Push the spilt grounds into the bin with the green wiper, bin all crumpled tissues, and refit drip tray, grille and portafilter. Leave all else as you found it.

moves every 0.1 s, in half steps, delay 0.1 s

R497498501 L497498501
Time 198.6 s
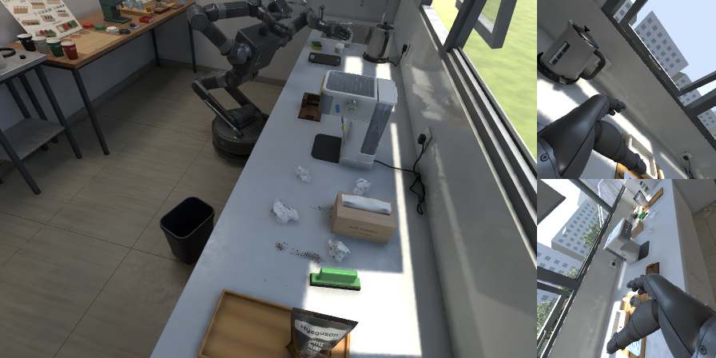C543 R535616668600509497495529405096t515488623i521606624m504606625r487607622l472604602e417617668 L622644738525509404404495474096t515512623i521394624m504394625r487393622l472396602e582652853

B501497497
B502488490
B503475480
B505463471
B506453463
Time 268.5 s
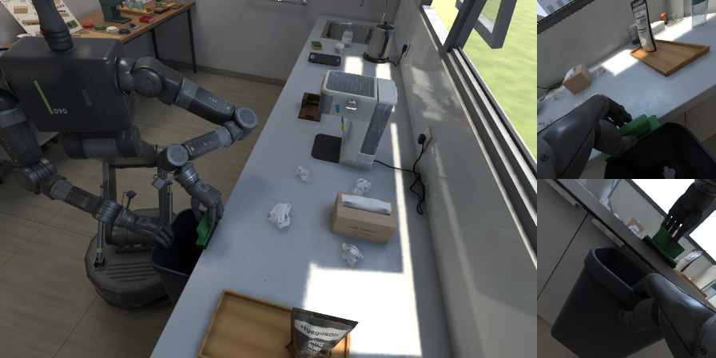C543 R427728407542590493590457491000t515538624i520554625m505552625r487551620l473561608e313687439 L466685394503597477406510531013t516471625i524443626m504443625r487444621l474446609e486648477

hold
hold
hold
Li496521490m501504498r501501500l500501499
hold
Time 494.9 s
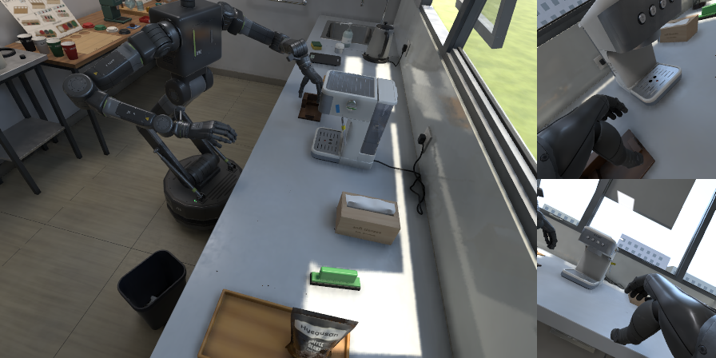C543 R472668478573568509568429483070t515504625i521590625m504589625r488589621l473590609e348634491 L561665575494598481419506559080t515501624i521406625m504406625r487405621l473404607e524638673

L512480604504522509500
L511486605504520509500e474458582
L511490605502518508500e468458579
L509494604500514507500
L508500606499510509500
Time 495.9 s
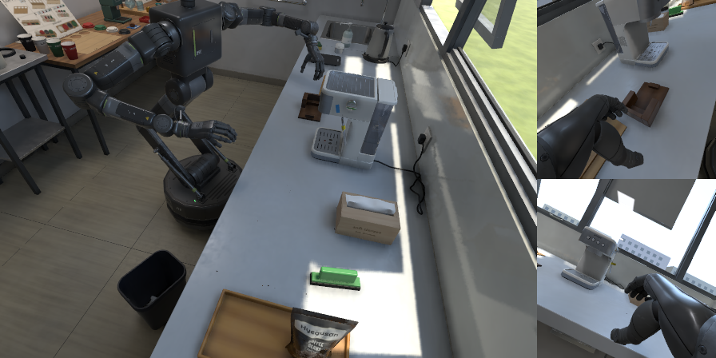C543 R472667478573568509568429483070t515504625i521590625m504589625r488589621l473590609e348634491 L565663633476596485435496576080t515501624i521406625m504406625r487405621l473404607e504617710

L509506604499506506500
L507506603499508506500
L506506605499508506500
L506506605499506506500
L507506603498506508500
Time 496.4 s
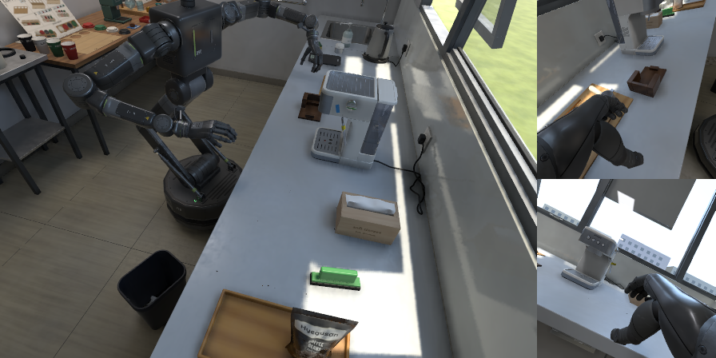C543 R472667478573568509568429483070t515504625i521590625m504589625r488589621l473590609e348634491 L566665662470594485440494580080t515501624i521406625m504406625r487405621l473404607e497609716

L508508602499506509500
L508508595500506507500
L506504577500506504500
L504502553
L502502529501502503500
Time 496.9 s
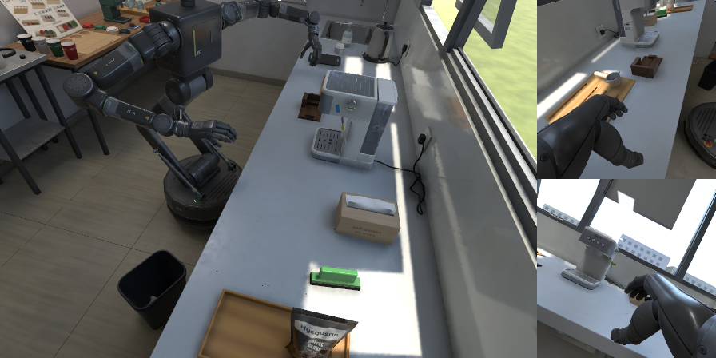C543 R472667478573568509568429483070t515504625i521590625m504589625r488589621l473590609e348634491 L567667685465592484444492583080t515501624i521406625m504406625r487405621l473404607e498611715

hold
L500498500
hold
hold
hold
L502500497
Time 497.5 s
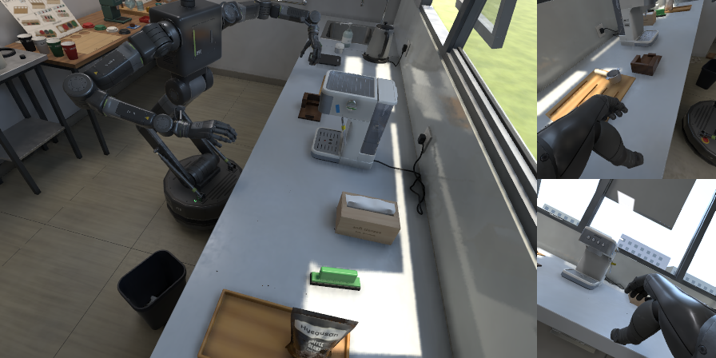C543 R472667478573568509568429483070t515504625i521590625m504589625r488589621l473590609e348634491 L567667687464592485445492583080t515501624i521406625m504406625r487405621l473404607e498612715

L503500495
L503500495
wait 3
Lt500501500i501498500m500499500r500501500
Lt500505500i501495500m501496500r500514499l500505502
Lt500508499i502492500m502492500r501542484l503529502
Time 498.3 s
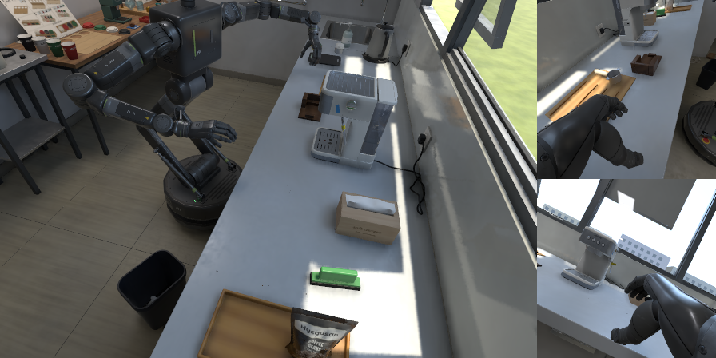C543 R472667478573568509568429483070t515504625i521590625m504589625r488589621l473590609e348634491 L568667687464592485445492583081t515501624i521405625m504405625r487406621l473404607e499612714

Lt500510499i502493500m502490500r502552460l507554483
Li502495499m502491500r502537451l506550460
Li501497499m501495500r502515461l504526453
Ll501505470
Ll500498489
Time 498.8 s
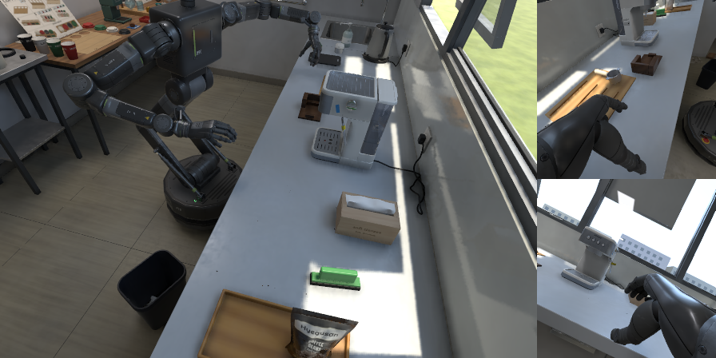C543 R472667478573568509568429483070t515504625i521590625m504589625r488589621l473590609e348634491 L568667687464592485445492583096t515512623i523398625m506394625r490460570l479462568e499612715

Lr500500498l501500498
Ll500500498
Lr500500499 B499502497
Ll500500498 B498509486
Ll500500498 B496518471
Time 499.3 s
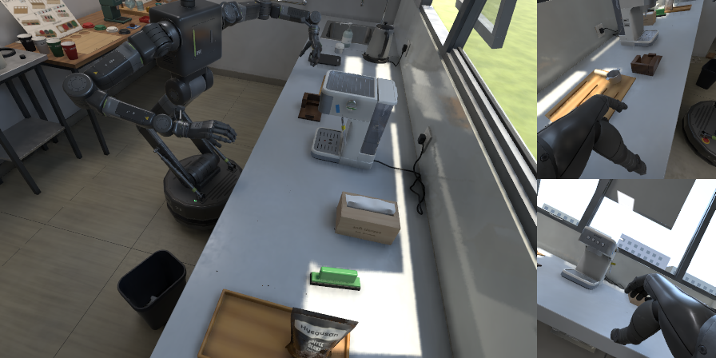C543 R470668478573568508568429482070t515504625i521590625m504589625r488589621l473590609e346634493 L569667685464592486446491584096t515512623i523397625m506394625r490460566l479461561e501612715

B494528457
B493535446
B493541437
B492544431
B492545429
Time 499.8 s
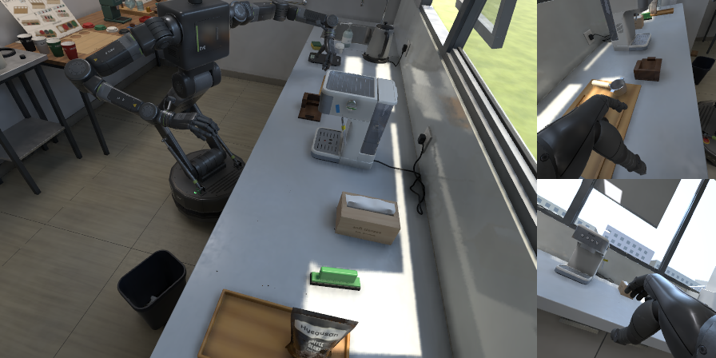C543 R451667490573568492563429468070t515504625i521590625m504589625r488589621l473590609e332634530 L591667671461592494465492593096t515512623i523397625m506394625r490460566l478461560e530612714

B492544430
B493542435
L500498496 B493537442
B494530453
B496522466
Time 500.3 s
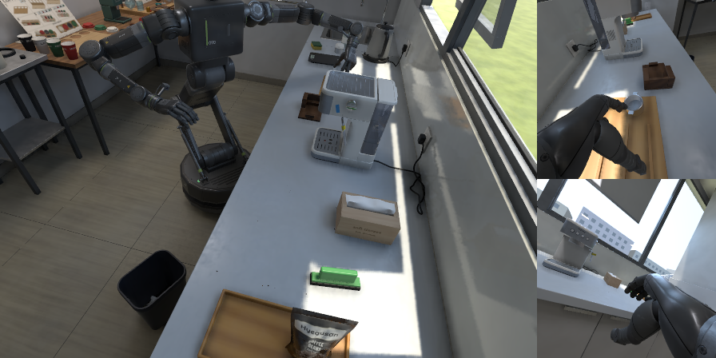C543 R432667506569568475554429454070t515504625i521590625m504589625r488589621l473590609e326634573 L611667650460592503488492599096t515512623i523397625m506394625r490460566l478461560e562612705

B498513480
B498505491
B495505489
B489511476
B483519460
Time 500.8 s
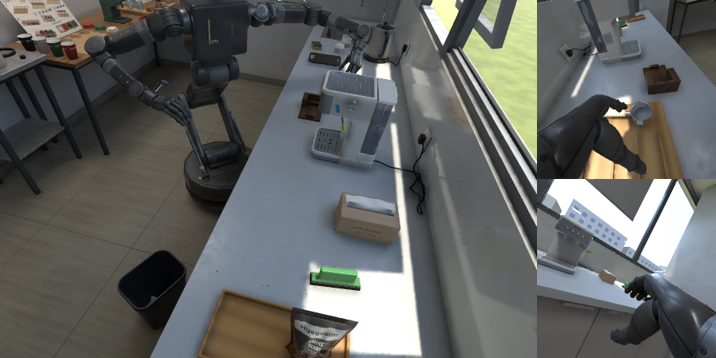C543 R425668511567568471550429450070t515504625i521590625m504589625r488589621l473590609e325634586 L614666641461592506495491599096t515512623i523397625m506394625r490460566l479461560e569612702

B478527447
B474532439
B471535433
B471536429
B472536429
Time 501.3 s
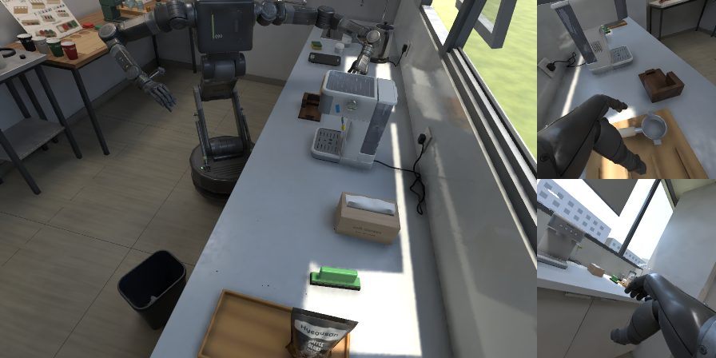C543 R404667540558568455537429440070t515504625i521590625m504589625r488589621l473590609e324634636 L618667623463592515518492598096t515512623i523397625m506394625r490460566l478461560e588612691

B473534433
B475531440
B479525450
B484519461
B490512475
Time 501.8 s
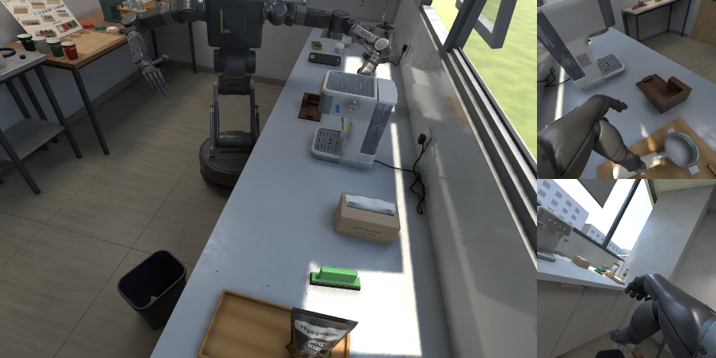C543 R391667570547568444524429434070t515504625i521590625m504589625r488589621l473590609e333634680 L618667605467592522539492592096t515512623i523397625m506394625r490460566l479461560e603612678

hold
hold
hold
hold
hold
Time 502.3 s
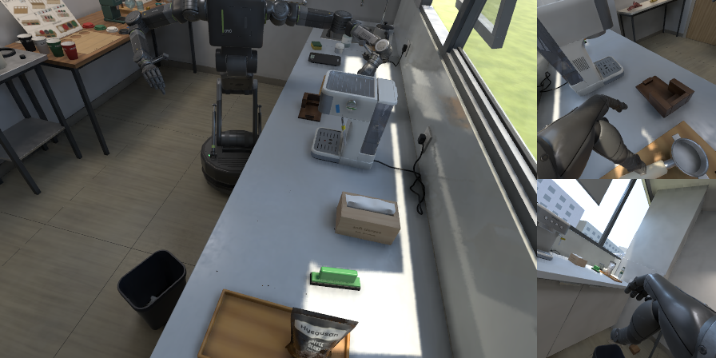C543 R390668571546568443522429433070t515504625i521590625m504589625r488589621l473590609e334634683 L617667603468592523540491591096t515512623i523397625m506394625r490460566l479461560e604612676

hold
hold
hold
hold
hold
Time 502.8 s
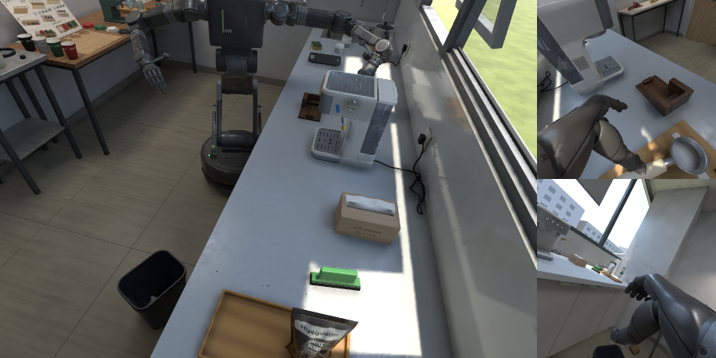C543 R390667571546568443522429433070t515504625i521590625m504589625r488589621l473590609e334634683 L617667603468592523540492591096t515512623i523397625m506394625r490460566l478461560e604612677

hold
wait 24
L505502503t500495501i501500500m500501500
L514506508t500489501i500505500m500507500
L525512517497500501500t500484501i500510500m500512500
L534516524495500501500t500487501m500512500
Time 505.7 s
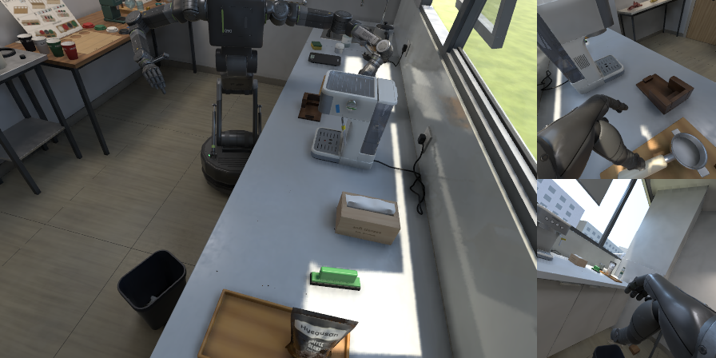C543 R390667571546568443522429433070t515504625i521590625m504589625r488589621l473590609e334634683 L620669606468592522540493591085t515502624i523403627m506400625r490460566l479461560e604613676

L540516527495502501500t500488500m500512500
L540518527495502501500t500494500i500506499m500512500
L541518526t500495500i500509500m500505500
L537516524497500501500t500498500i500505500m500505500
L528512516i500504500
